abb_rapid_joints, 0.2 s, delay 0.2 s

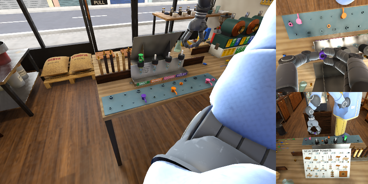R joints -2 136 -37 90 -47 48 40, 464 -913 1040, 3 5 -100, 58 81 6, 10, tips 0 -18 158, 15 14 160, -15 15 160. Torso joints 551. Base. Camera 112 -68 1374, 54 -52 -66, -70 -71 0
MoveAbsJ [-1.7,135.5,-37.2,90.2,-47.1,47.7,40.0], vmax, fine, tool0;
g_MoveTo 10.3;
Set_thumb [0.0,-18.3,158.0];
Set_index [15.2,14.0,160.3];
Set_middle [-15.2,15.1,159.9];
Set_torso [550.6];
Set_base [0.0,0.0,0.0];

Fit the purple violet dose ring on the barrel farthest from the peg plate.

MoveAbsJ [-9.0,136.3,-33.6,84.2,-44.7,52.1,30.7], vmax, fine, tool0;
g_MoveTo 0.0;
Set_thumb [0.0,-15.3,156.3];
Set_index [15.2,9.6,158.0];
Set_middle [-15.2,11.3,158.2];
